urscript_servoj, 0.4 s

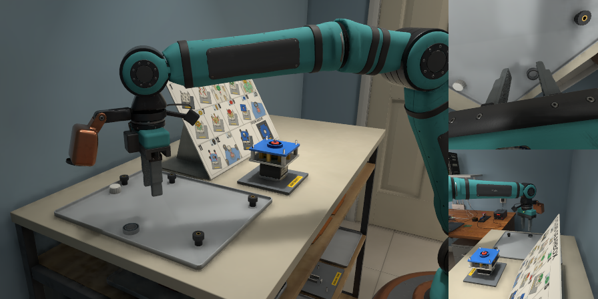R joints -52 22 73 0 84 -15, 562 649 88, 0 0 -100, -92 38 0, 43. Base. Camera -6 1088 399, 62 -72 -32, -76 -65 0
servoj([-0.9138, 0.3876, 1.2789, -0.0040, 1.4736, -0.2657])
rq_move(156)
set_base([0.000, 0.000, 0.0000])

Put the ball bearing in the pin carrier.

servoj([-0.9442, 0.4779, 1.2057, -0.0043, 1.4573, -0.2685])
